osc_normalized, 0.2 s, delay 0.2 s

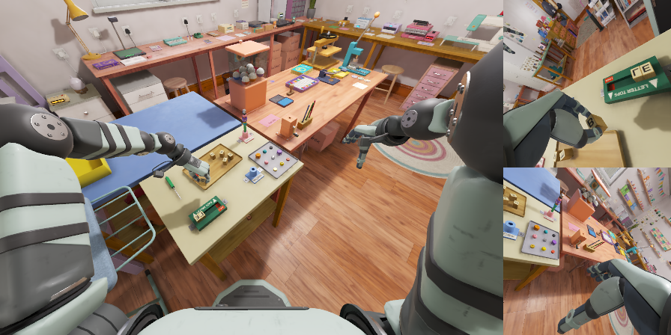R 478 -294 270, 0 0 -100, 100 0 0, 81, tips 13 -10 103, 18 89 104, 3 90 105, -11 90 102. L 510 190 83, 8 6 -100, 14 99 7, 10, tips 13 -24 104, 13 -55 105, 5 -37 53, -9 -36 47. Camera 131 1 617, 64 0 -77, 0 -100 0

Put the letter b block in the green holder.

[0.000, 0.000, 0.000, 0.000, 0.000, 0.000, -1.00, 0.000, 0.000, 0.000, 0.000, 0.000, 0.000, 0.000, 0.000, 0.000, 0.000, 0.000, 0.000, -0.131, -0.030, 0.001, 0.022, 0.001, -0.230, 1.00, 0.000, 0.000, 0.000, 0.000, 0.000, 0.000, 0.000, 0.000, 0.000, 0.000, 0.000, 0.000]
